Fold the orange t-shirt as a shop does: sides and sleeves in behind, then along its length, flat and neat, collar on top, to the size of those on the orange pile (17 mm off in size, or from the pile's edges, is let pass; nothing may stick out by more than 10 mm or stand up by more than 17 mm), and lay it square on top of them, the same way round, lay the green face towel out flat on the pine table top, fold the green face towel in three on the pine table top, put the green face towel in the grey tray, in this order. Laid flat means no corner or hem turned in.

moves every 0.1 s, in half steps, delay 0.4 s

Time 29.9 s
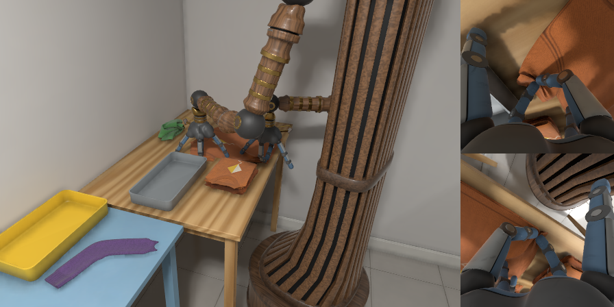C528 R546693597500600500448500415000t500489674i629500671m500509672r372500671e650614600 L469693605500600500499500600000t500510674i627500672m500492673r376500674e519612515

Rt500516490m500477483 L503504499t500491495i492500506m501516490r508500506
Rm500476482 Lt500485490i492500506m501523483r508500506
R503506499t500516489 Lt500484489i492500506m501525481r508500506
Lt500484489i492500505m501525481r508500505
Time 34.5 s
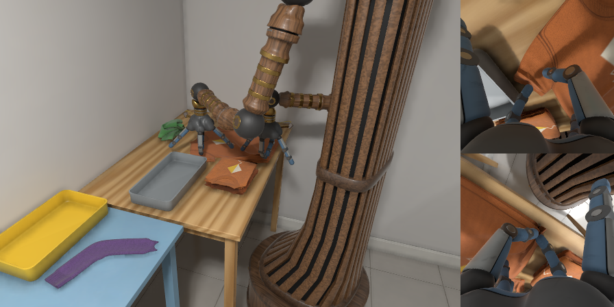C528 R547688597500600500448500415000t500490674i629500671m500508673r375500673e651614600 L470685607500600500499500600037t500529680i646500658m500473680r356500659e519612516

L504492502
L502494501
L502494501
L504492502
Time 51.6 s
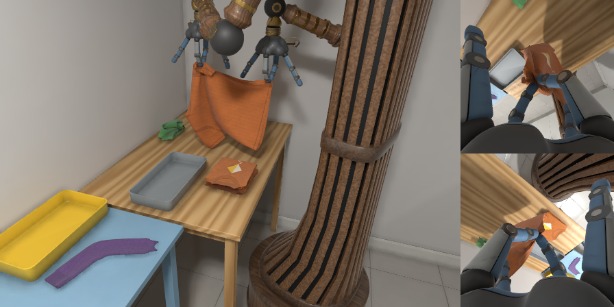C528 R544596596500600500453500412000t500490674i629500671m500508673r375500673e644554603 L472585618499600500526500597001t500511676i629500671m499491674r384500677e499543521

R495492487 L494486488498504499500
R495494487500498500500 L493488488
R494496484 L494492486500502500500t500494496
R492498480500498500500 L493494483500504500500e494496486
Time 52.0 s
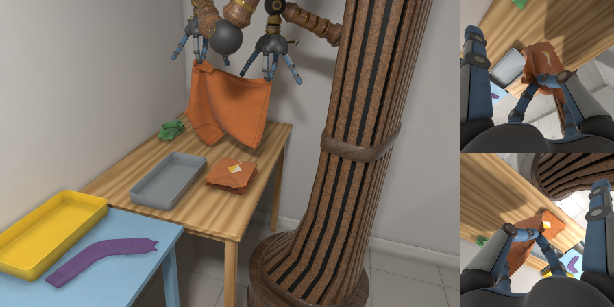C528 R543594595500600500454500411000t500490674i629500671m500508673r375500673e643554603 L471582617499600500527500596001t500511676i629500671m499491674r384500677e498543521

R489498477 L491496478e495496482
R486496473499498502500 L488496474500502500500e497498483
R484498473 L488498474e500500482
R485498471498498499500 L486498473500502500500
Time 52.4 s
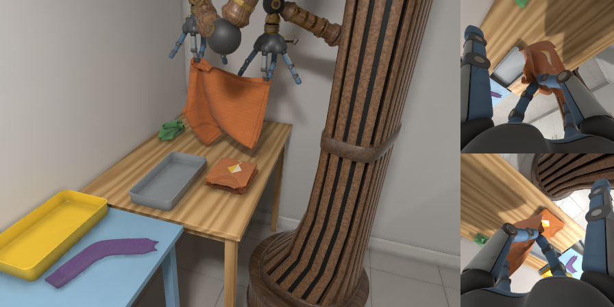C528 R542594591500600500455500411000t500490674i629500671m500508673r375500673e641555604 L469580614500600500530500595001t500511676i629500671m499491674r384500677e497542520

R485496471 L485496471500504500500
R485498471499498502500 L485496471
R487498472 L488498474
R488498474 L490498475498502499500
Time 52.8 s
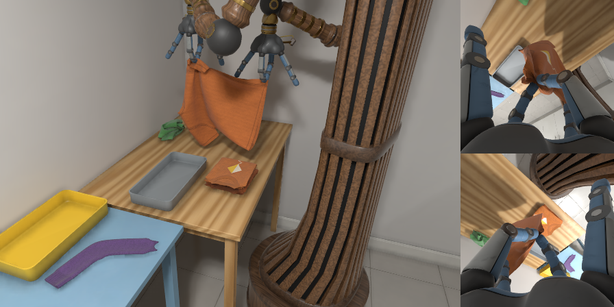C528 R538593585499600500457500410000t500490674i629500671m500508673r375500673e636555605 L465580608500600500531500595001t500511676i629500671m499491674r384500677e497542515

R489500477500498500500 L491498478e493494483
R491500482 L493498483
R498498490 L496498489
R502498496
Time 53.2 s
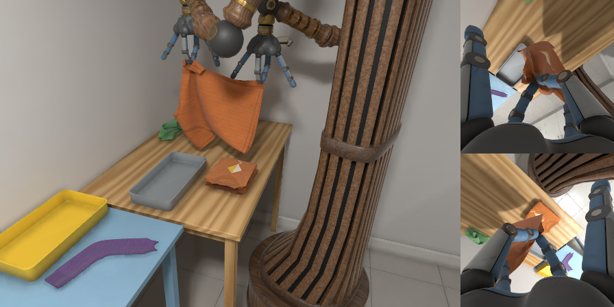C528 R534593578499600500457500410000t500490674i629500671m500508673r375500673e630556607 L462580602500600500533500594001t500511676i629500671m499491674r384500677e499543511

R504498500
hold
hold
hold
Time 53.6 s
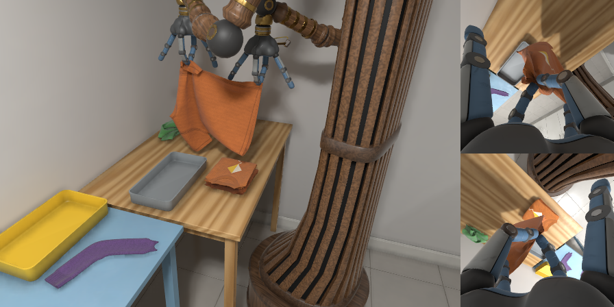C528 R532593575500600500458500409000t500490674i629500671m500508673r375500673e626556608 L460580599500600500534500594001t500511676i629500671m499491674r384500677e499542508

hold
hold
hold
hold
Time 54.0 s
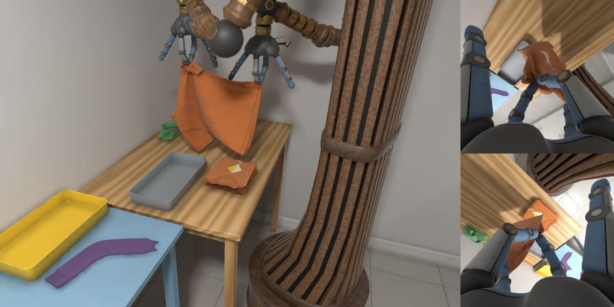C528 R532593575499600500458500409000t500490674i629500671m500508673r375500673e626556608 L460580599500600500534500594001t500511676i629500671m499491674r384500677e499542508

hold
hold
hold
hold
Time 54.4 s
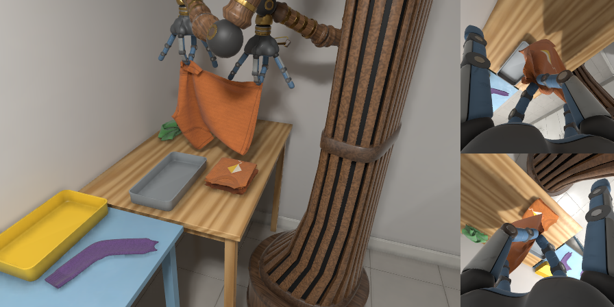C528 R532593575499600500458500409000t500490674i629500671m500508673r375500673e626556608 L460580599500600500534500594001t500511676i629500671m499491674r384500677e498542508

hold
hold
hold
hold
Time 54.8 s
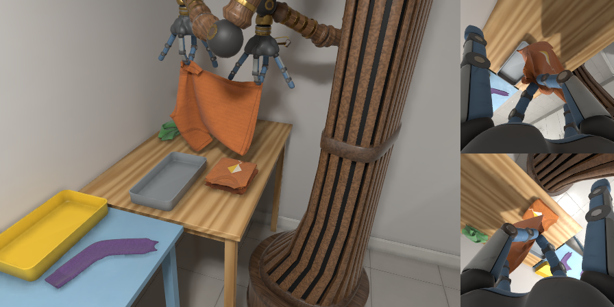C528 R532593575499600500458500409000t500490674i629500671m500508673r375500673e626556608 L460580599500600500534500594001t500511676i629500671m499491674r384500677e498542508

hold
hold
hold
hold
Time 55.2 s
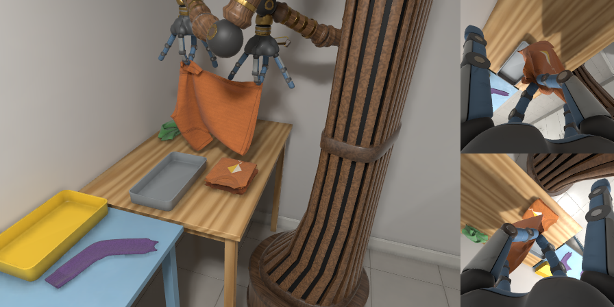C528 R532593575499600500458500409000t500490674i629500671m500508673r375500673e626556608 L460580599500600500534500594001t500511676i629500671m499491674r384500677e498542508

hold
hold
hold
hold
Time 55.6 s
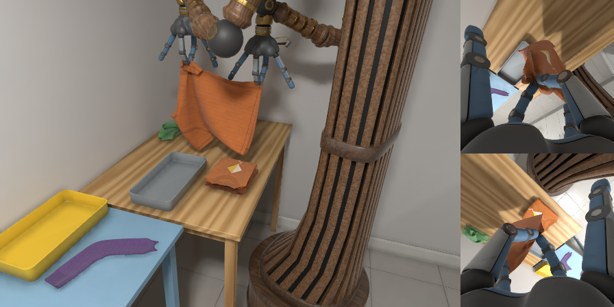C528 R532593575499600500458500409000t500490674i629500671m500508673r375500673e626556608 L460580599500600500534500594001t500511676i629500671m499491674r384500677e498542508

hold
hold
hold
hold
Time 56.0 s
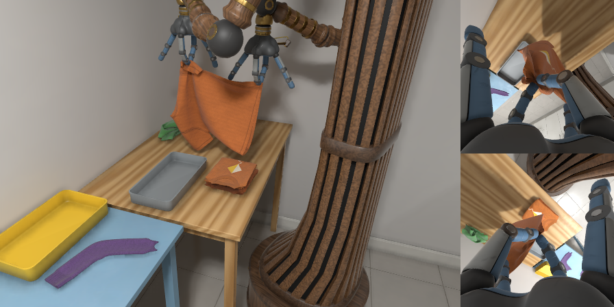C528 R532593575499600500458500409000t500490674i629500671m500508673r375500673e626556608 L460580599500600500534500594001t500511676i629500671m499491674r384500677e498542508

R501500494 L501498494
R498500486 L498498486
R496498480 L495498482
R496498480 L496500480
R496500480 L496500480e496496480
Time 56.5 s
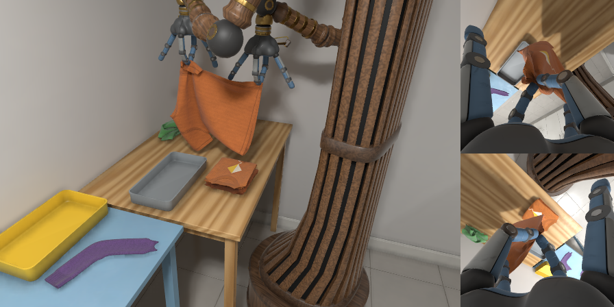C528 R532593575499600500458500409000t500490674i629500671m500508673r375500673e626556608 L460580599500600500534500594001t500511676i629500671m499491674r384500677e498542508

R496500480 L496500480e485490475
R496500480 L495502482e484488474
R496500480 L497502483e487488476
R497502483 L497502483e496492480
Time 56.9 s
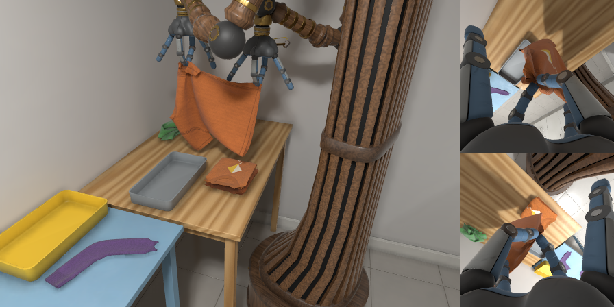C528 R530593571499600500458500409000t500490674i629500671m500508673r375500673e623556608 L458580595500600500534500594001t500511676i629500671m499491674r384500677e500543506

R498502486 L496504485e502498486
R500502487 L499506488e503500490
R501502489 L502506492
R501504494 L501506494
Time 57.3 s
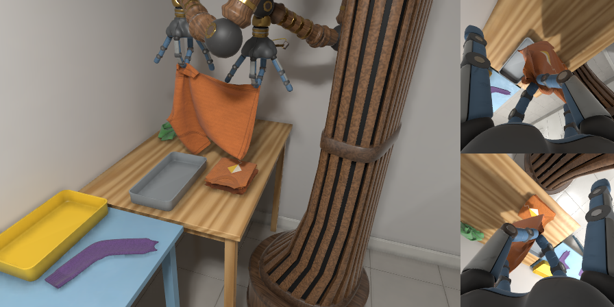C528 R529593567499600500458500409000t500490674i629500671m500508673r375500673e619555609 L457581591500600500534500594001t500511676i629500671m499491674r384500677e498540500

R503506499 L503508499
R505510504 L505512504
R505512507 L507516508
R507512508 L508516511
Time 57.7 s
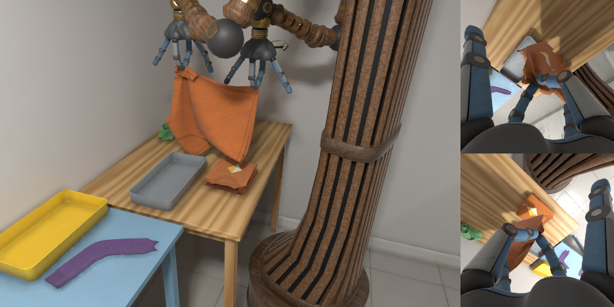C528 R528594564499600500458500409000t500490674i629500671m500508673r375500673e617555609 L455582588500600500534500594001t500511676i629500671m499491674r384500677e499540498

R508510511 L509512513
R510510516 L511510519
R511508523 L513508524
R514506531 L517506530e491500518
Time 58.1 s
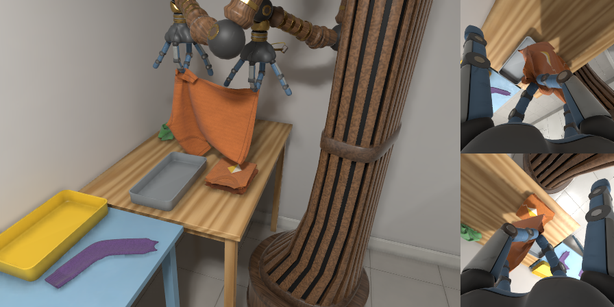C528 R528597565499600500458500409000t500490674i629500671m500508673r375500673e618555609 L456586589500600499534500594001t500511676i629500671m499491674r384500677e500541499

R517506535 L517506535e488498521
R518506537 L517504539e491500524
R518506542 L518504540502500501500e491500527
R518508542 L518506540
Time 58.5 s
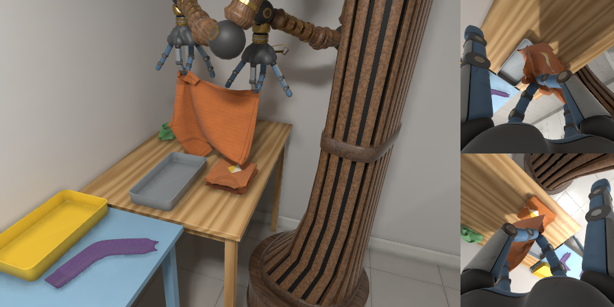C528 R529599569499600500458500409000t500490674i629500671m500508673r375500673e622556608 L458589594501600500534500594001t500511676i629500671m499491674r384500677e500542501

R520508541 L518506540
R519508538 L517506539
R516508536 L516508536
R515510534 L516510532
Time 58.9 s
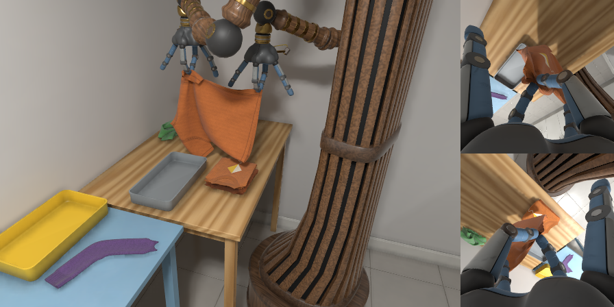C528 R532601577499600500458499409000t500490674i629500671m500508673r375500673e629556607 L461590602500600500534500594001t500511676i629500671m499491674r384500677e498542507

R514512531 L517512530e490496520
R514514527 L515512529
R514516527 L513514528
R514516527 L514516527
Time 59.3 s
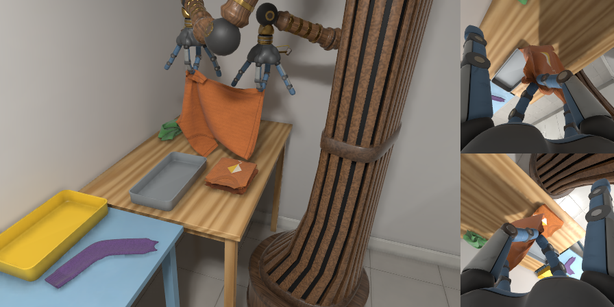C528 R536603586499600500458499409000t500490674i629500671m500508673r375500673e636555605 L464592611500600500534500594001t500511676i629500671m499491674r384500677e496542514

R512516526 L514516527
R513518524 L513516524e507504523
R511518523 L511516523e507504521
R512518521 L512518521
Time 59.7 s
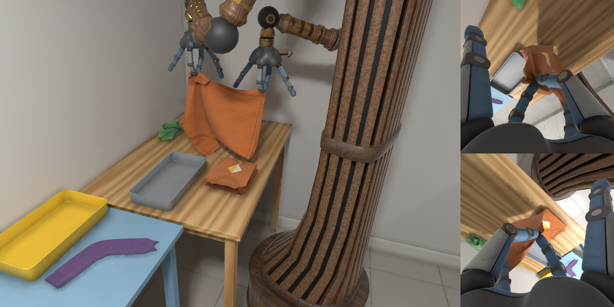C528 R538607592499600500458500409000t500490674i629500671m500508673r375500673e640555604 L466596617500600500534500594001t500511676i629500671m499491674r384500677e495541518

R511518519 L510516520
R509518518 L509516518
R509516518 L509514518
R508514515 L510514516
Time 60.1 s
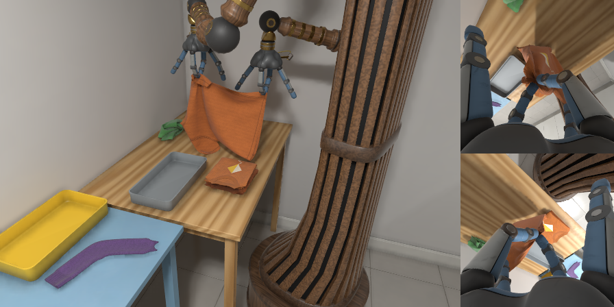C528 R540611598499600500458500409000t500490674i629500671m500508673r375500673e643554603 L468600623501600500534500594001t500511676i629500671m499491674r384500677e496542523

R506512514 L509512513
R507512512 L507512512
R508510511 L506510510
R506506505 L505504504
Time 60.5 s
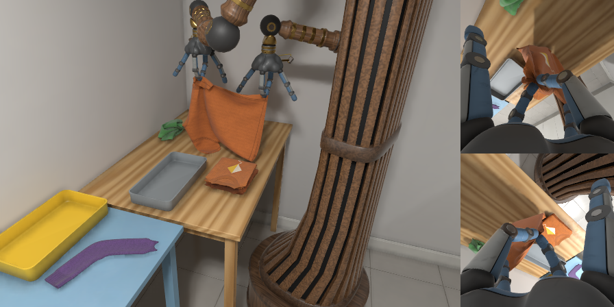C528 R541615602499600500458500409000t500490674i629500671m500508673r375500673e646554602 L470604627500600500534500594001t500511676i629500671m499491674r384500677e496542526

hold
hold
hold
hold
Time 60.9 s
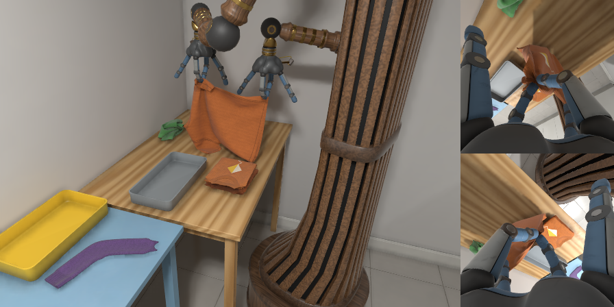C528 R542617604499600500458500409000t500490674i629500671m500508673r375500673e647554602 L471607630500600500534500594001t500511676i629500671m499491674r384500677e496542529

hold
hold
hold
hold
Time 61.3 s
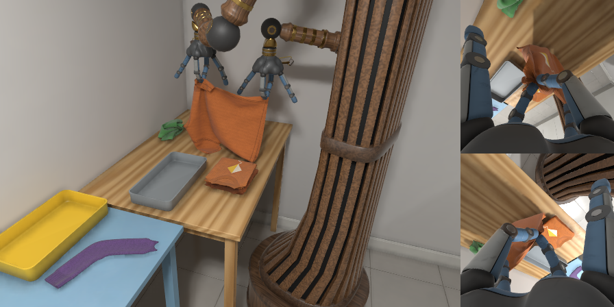C528 R542618604499600500458500409000t500490674i629500671m500508673r375500673e647554602 L471607630500600500534500594001t500511676i629500671m499491674r384500677e497542529

hold
hold
hold
hold
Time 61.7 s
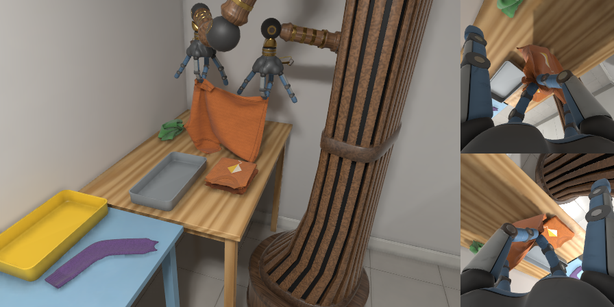C528 R542618604499600500458500409000t500490674i629500671m500508673r375500673e647554602 L471607630500600500534500594001t500511676i629500671m499491674r384500677e497542529

hold
hold
hold
hold
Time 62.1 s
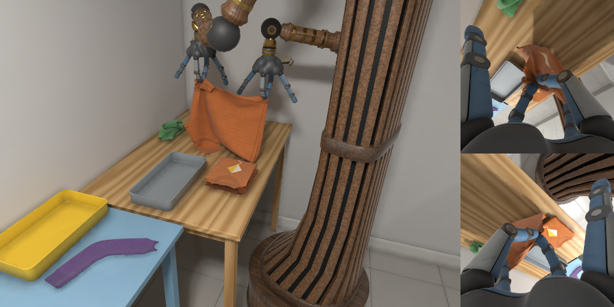C528 R542618604499600500458500409000t500490674i629500671m500508673r375500673e647554602 L471607630500600500534500594001t500511676i629500671m499491674r384500677e497542529

hold
hold
hold
hold
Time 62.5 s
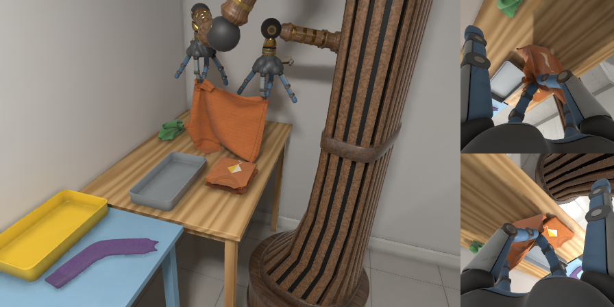C528 R542618604499600500458500409000t500490674i629500671m500508673r375500673e647554602 L471607630500600500534500594001t500511676i629500671m499491674r384500677e497542529

hold
R505504504 L504502506
R507510512 L507508512
R509512518 L511512519
R512514521 L511514523
R511516523 L511516523e488490521
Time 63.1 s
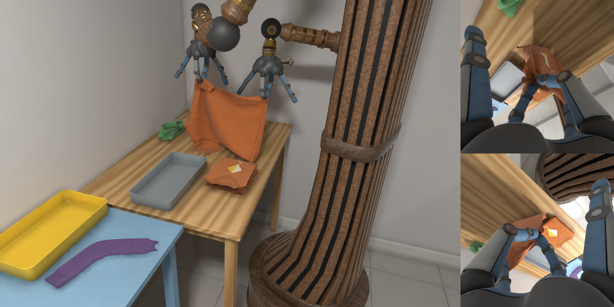C528 R542618604499600500458500409000t500490674i629500671m500508673r375500673e647554602 L471607630500600500534500594001t500511676i629500671m499491674r384500677e497542529

R512518526 L512518526
R513522528 L513520528
R513524528 L515522529
R515524529 L515522529
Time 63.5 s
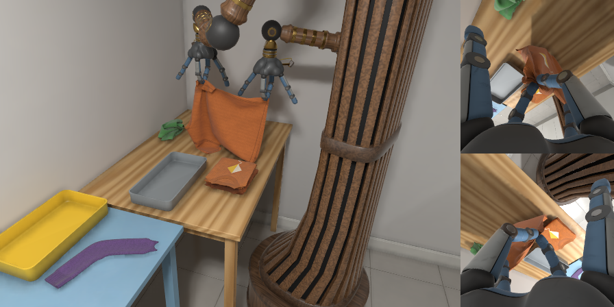C528 R544620608499600500458500409000t500490674i629500671m500508673r375500673e648553602 L472610633500600500534500594001t500511676i629500671m499491674r384500677e496541532

R517526530 L514524531
R515526534 L515526534
R515528534 L516528532
R515530534 L516528532e495486538
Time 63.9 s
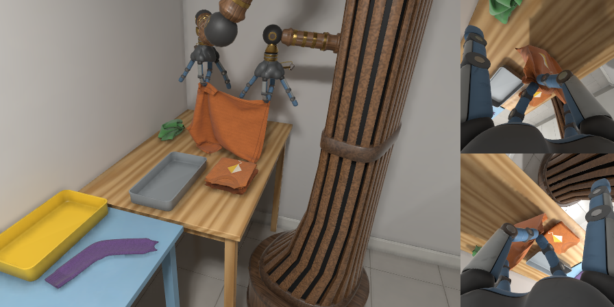C528 R546625614499600500458500409000t500490674i629500671m500508673r375500673e650553601 L474615640500600499534500594001t500511676i629500671m499491674r384500677e495539538

R516530532 L515528534e494486539
R515530534 L515528534e500488542
R513530533 L516530532e504488542
R514530531 L514528531e504486542
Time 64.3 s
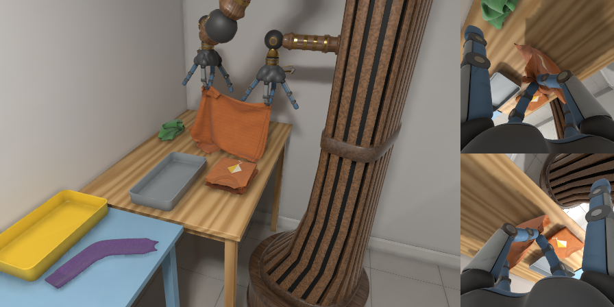C528 R549631621499600500458500409000t500490674i629500671m500508673r375500673e651553601 L477620646500600499534500594001t500511676i629500671m499491674r384500677e495538546

R514528531 L514528531
R514528531 L515530529
R511528528 L513528528
R512528526 L509526527
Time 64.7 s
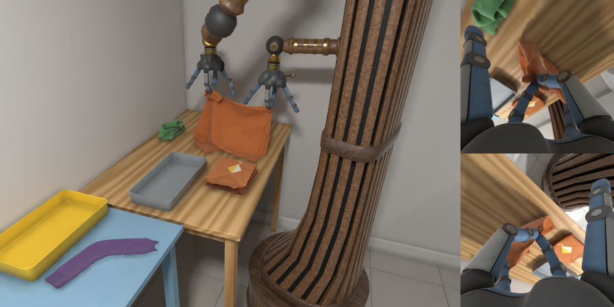C528 R552639630500600500458499409000t500490674i629500671m500508673r375500673e651553601 L480628655500600499534501594001t500511676i629500671m499491674r384500677e494535555

R512528526 L510526525
R511526523 L511524523
R510522520 L510522520
R509520518 L509520518
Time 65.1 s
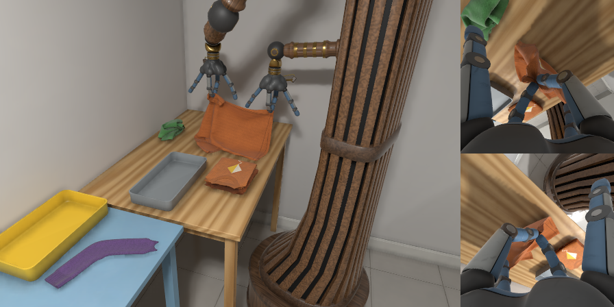C528 R554645636499600500458500409000t500490674i629500671m500508673r375500673e651553601 L482634661500600499534501594001t500511676i629500671m499491674r384500677e496532565

R509520518 L508518515
R506516514 L507514512
R506512510 L506512510
hold
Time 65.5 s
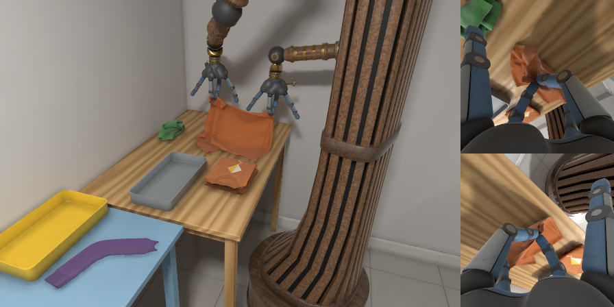C528 R556651642499600500458499409000t500490674i629500671m500508673r375500673e649553602 L484640668500600499534500594001t500511676i629500671m499491674r384500677e500528574

R500500500
L500498496
hold
hold
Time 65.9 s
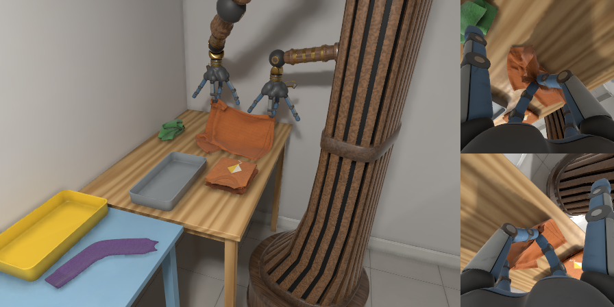C528 R558656646499600500458500409000t500490674i629500671m500508673r375500673e648553603 L486645672500600500534500594001t500511676i629500671m499491674r384500677e503526581

hold
hold
L500498496
R500498496 L499498493
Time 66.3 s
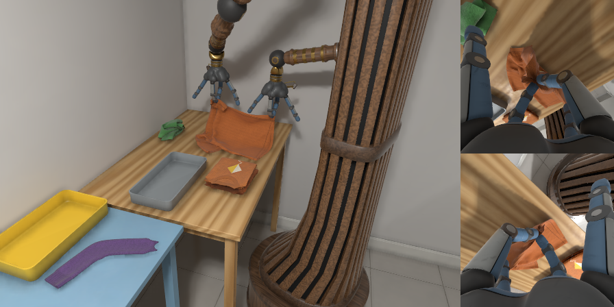C528 R558656646499600500458500409000t500490674i629500671m500508673r375500673e648553603 L486646672500600500534500594001t500511676i629500671m499491674r384500677e504525582

hold
hold
hold
hold
hold
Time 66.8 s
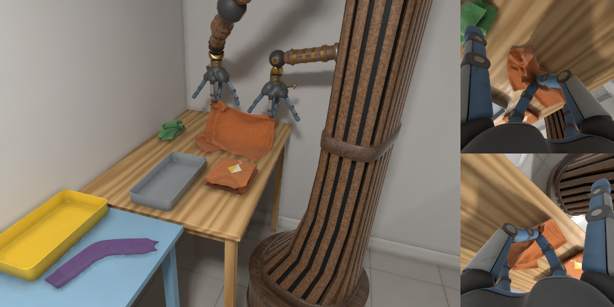C528 R558656646499600500458500409000t500490674i629500671m500508673r375500673e648553603 L486646672500600500534500594001t500511676i629500671m499491674r384500677e504526581

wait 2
L501496498
Le494500504
hold
Re496514498 Le494514495
R499496497e497518496 L500496496e491520491
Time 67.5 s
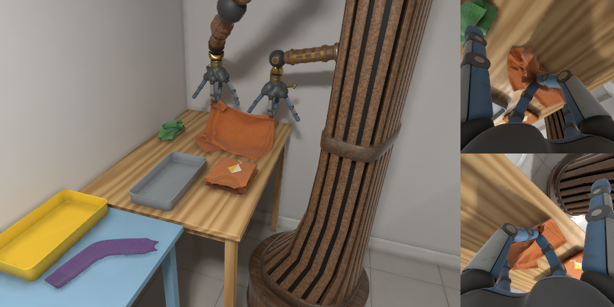C528 R558656646499600500458500409000t500490674i629500671m500508673r375500673e648553603 L486646672500600500534500594001t500511676i629500671m499491674r384500677e504526581

Re499522497 Le489524490
Re500524500 Le490522493
Re500526500 Le490526493
Re500530500 Le489530490
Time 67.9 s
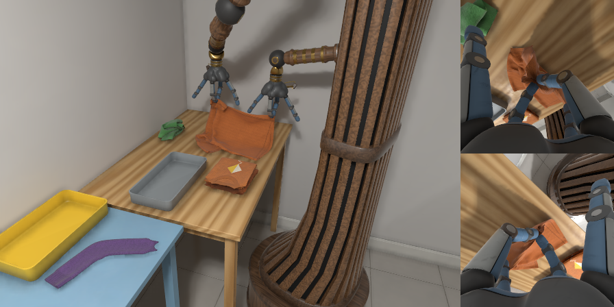C528 R558656646499600500458500409000t500490674i629500671m500508673r375500673e648555603 L486646672500600500534500594001t500511676i629500671m499491674r384500677e502527580

Re500532500 Le489532490
Re500536500 Le488534492
R501498498e500538500 Le488534492
Re500540500 Le488536492
